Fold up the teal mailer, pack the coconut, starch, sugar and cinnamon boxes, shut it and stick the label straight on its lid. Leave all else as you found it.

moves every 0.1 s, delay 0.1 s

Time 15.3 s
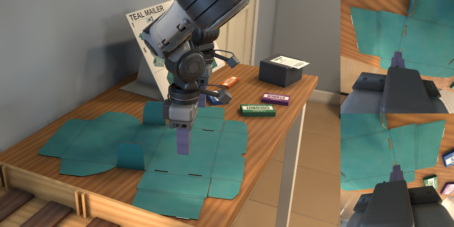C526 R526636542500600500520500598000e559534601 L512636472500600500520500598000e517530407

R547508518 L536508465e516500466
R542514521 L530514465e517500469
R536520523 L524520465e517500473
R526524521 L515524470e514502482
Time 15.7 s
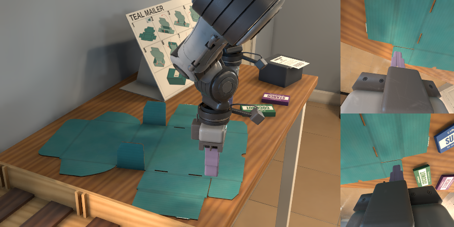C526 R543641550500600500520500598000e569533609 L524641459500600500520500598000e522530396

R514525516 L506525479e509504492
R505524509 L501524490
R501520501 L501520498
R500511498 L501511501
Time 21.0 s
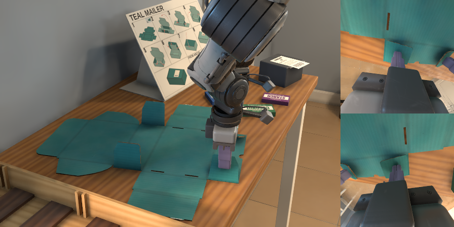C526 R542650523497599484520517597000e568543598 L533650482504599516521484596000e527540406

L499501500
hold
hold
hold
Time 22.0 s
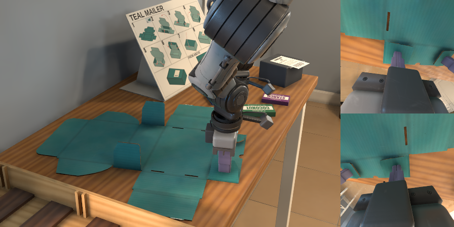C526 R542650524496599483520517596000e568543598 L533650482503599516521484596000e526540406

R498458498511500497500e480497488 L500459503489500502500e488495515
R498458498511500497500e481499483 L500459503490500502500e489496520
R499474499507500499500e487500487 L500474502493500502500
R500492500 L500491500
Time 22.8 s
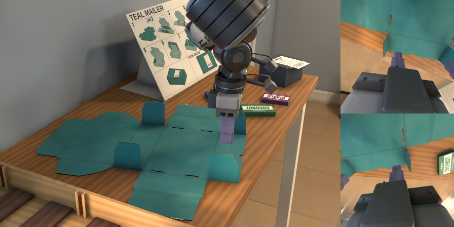C526 R542632523500600500521500598000e560542592 L533632483500600500521500598000e521538413

hold
hold
R484499504 L484499502
R468498509 L467498504
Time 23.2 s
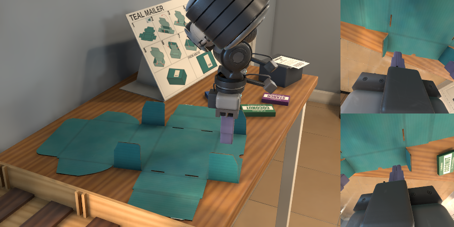C526 R541632523500600500521500598000e559541592 L533632483500600500521500598000e520537413

R458498516 L454498502
R461500524 L454501495e489487500
R474505536 L460505479e492487487
R487509545 L468509465e499489474
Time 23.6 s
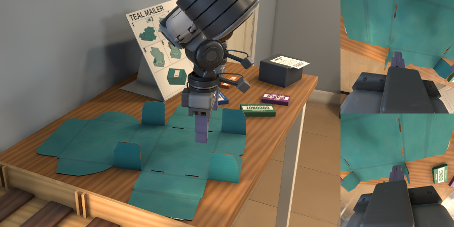C526 R524631531500600500521500598000e556537596 L513632482500600500521500598000e516532412

R497513549 L475512457e503490470
R498513550500501500500 L475512456e504490472
R498513550 L475513455e505491474
R501515550 L479515455e506493476
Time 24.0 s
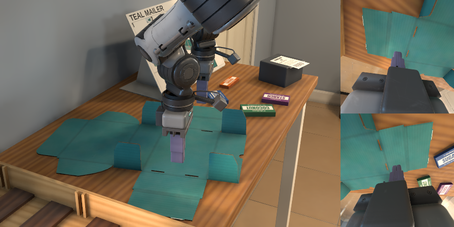C526 R522637553500600500522500598000e563532607 L501637463500600500521500598000e518528400

R505517548 L483517455500501500500e507495479
R508519546 L487519455e508496482
R507519539 L490520461
R506520531 L493520469
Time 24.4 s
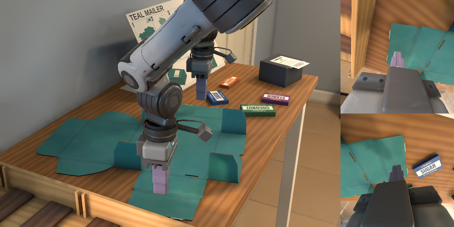C526 R524645574500600500522500598000e570529613 L494645443500600499522500598000e521526392

R504520517 L496520483
R502518504 L499519494
R500511499 L501511500
L500503501
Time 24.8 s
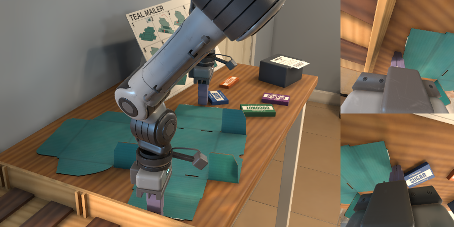C526 R526652580500600500522500598000e571531612 L493652436500600500522500598000e522529394

hold
hold
R499501495 L501501506
R498501491 L502501510
R498501491 L503501510
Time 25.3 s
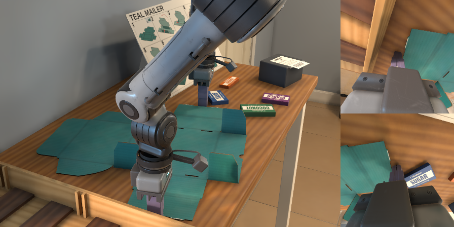C526 R525653579500600500522500598000e570532611 L493653437500600499522501598000e522530395

R499500494 L502500504
R499495496 L502495504
R499489495e498493505 L502489505
R498482493 L501482508
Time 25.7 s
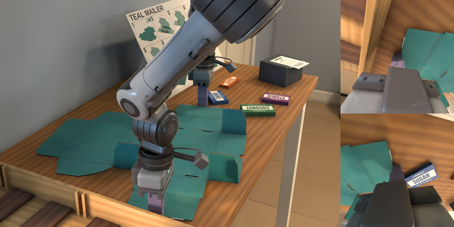C526 R525652579500600501522499598000e570532611 L494652438500600499522501598000e522529394

R497478490 L501478511
R497478487 L502478514e495490496
R496481485 L503481515e495491498
R497489488 L502489512
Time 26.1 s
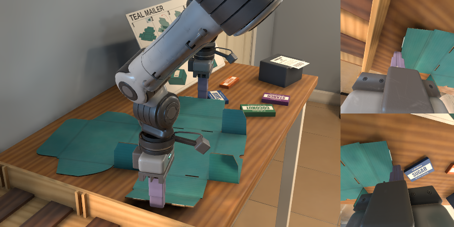C526 R525644576500600501522499598000e570528614 L494644441500600498522502598000e521526391

R498497494 L501497506
R501508506 L498508494
R503518516 L496518485
R503525514 L498525487
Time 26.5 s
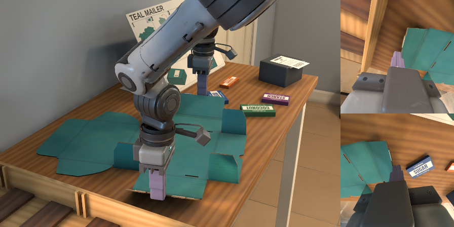C526 R525643577500600501522499598000e570528615 L494644440500600499522501598000e521526391

R502526506 L499525495
R500517498 L500516502
R498505495 L501505505
R498498496 L501498505
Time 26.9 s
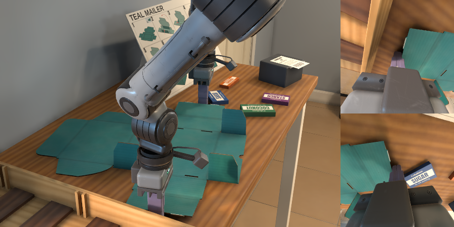C526 R525652579500600500522500598000e570531612 L493652438500600500522500598000e522529394

R499494496 L501494504
R499487494 L501488506
R498482491 L502482509
R496478485 L503477515e494490496
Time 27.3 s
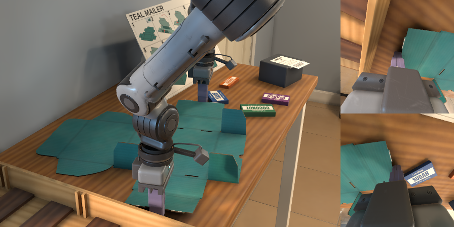C526 R525649578500600501522499598000e570531612 L494649439500600499522501598000e522528393

R495476480e493493503 L504476520
R495478479 L504478521
R495480479 L504480521
R494478475 L505478524
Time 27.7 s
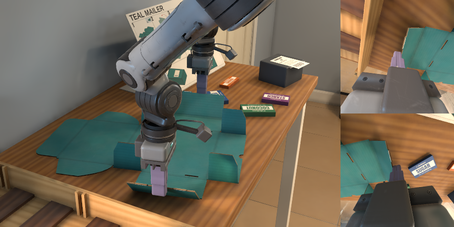C526 R523639571500600501522499598000e568528614 L495639446500600499522501598000e519524392

R493473469 L507473531
R491470462 L509470538
R490471456499500500500 L510471544501500500500e487498522
R488479451495500501500 L510478549505500499500e489501523
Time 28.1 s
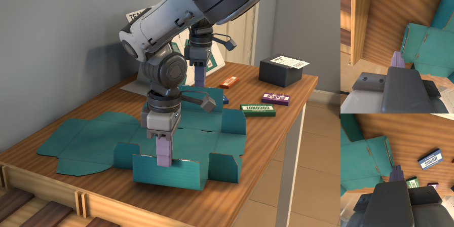C526 R521629559500600500522500598000e564528611 L498629458500600499522501598000e517524396

R487489448491500502500 L512489552509500498500e495506520
R489502448490500502500 L513503552510500497500
R490512451491500502500e491513477 L512513548509500498500
R493519462494500502500e492512478 L509518538507500499500
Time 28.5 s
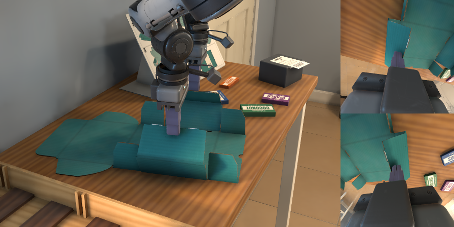C526 R515624534497599488522513597000e556533600 L503624483503599512522488597000e514528409

R495520473497500501500 L507519527504500499500
R498513486498500500500 L504513514
R500502499 L501503502
R504489515501500500500 L497489486499500500500
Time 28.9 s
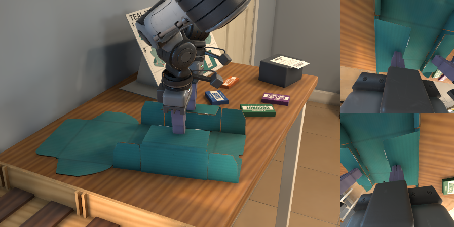C526 R513630524496598483522517596000e554536595 L506630493504599517522483596000e515531414

R507479528504500499500 L494478471497500501500
R509477540506500499500 L490477460494500502500
R510480547508500498500 L489480453492500502500e496480474
R510485546508500498500 L490485456492500501500e497482477
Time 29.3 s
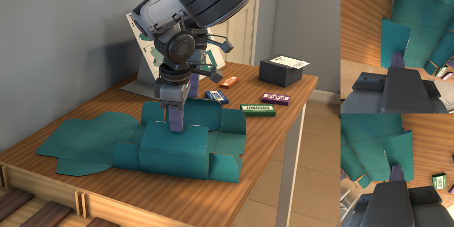C526 R516622538497599489522511597000e558530605 L503622479502599511522489597000e514525403

R508489537506500499500 L491489462493500501500e499486482
R505488522506500499500 L495488479495500501500
R501485507505500499500e488489500 L499485494496500501500
R499489500503500499500e488491498 L499489500497500501500
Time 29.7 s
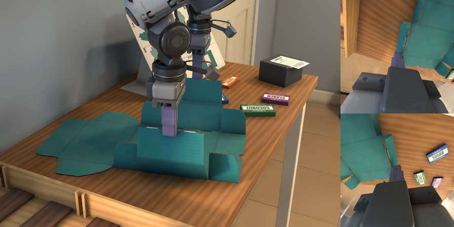C526 R519616550499600498522502598000e558525609 L500616467500600502522498598000e513520398

hold
hold
hold
R495501493498500501516 L509502508500507500500
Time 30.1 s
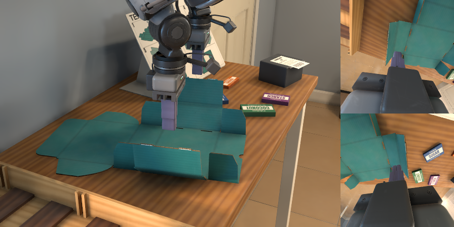C526 R519614550500600500522500598000e557524609 L500614467500600500522500598000e513520399

R491503484495500501500 L519503515500515500500
R489504478493500501500 L524503518500519500500
R487505474491500502500 L523503518500519500500
R486506472490500502500 L522504518500518500500
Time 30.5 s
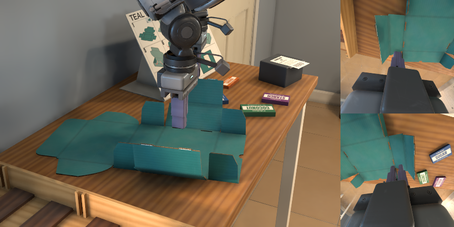C526 R516616544499600494522506597016e556525607 L507615472500600500540500592000e512522403

R486509473491500502500 L523505517500518500500
R486513473491500503500 L523507514500519500500
R488517475490500503500 L523509513500519500500
R490520478490500502500 L524512511500519500500e499506516
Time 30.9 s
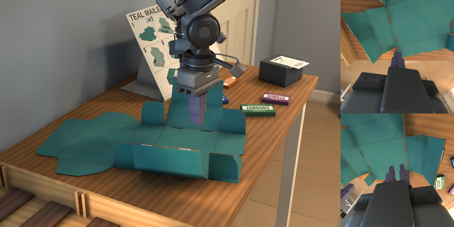C526 R509621531495597478521523595016e556531601 L518618480499600500567500574000e512526411

R491522481490500502500e502510492 L524514510500518499500
R492523481490500503500 L523515508500518500500
R492523481491500503500 L523516508500518500500
R494523481491500502500 L524516508500519500500
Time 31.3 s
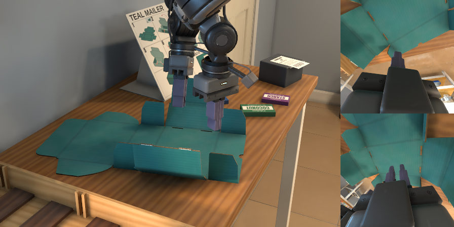C526 R505629523492594465520535591016e556535598 L527624484500600500583500555000e512528416

R493521482491500502500 L523515508500519500500
R495519484492500502500 L524515508500518500500
R496518483493500502500 L523515508500518500500
R495518483493500502500 L522517508500519500500
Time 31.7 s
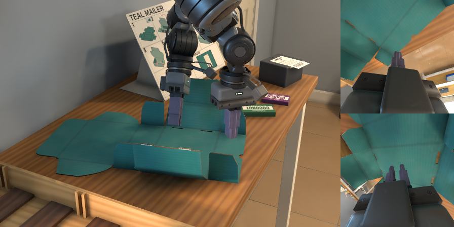C526 R502639515490588454519547586016e557540591 L537631487500600500596500530000e514532422

R495517484493500502500 L520519508500519500500
R497514489495500501500 L516521507500518500500e504505518
R499512493497500501500 L513523507500518500500
R499510497 L510524506500518500500
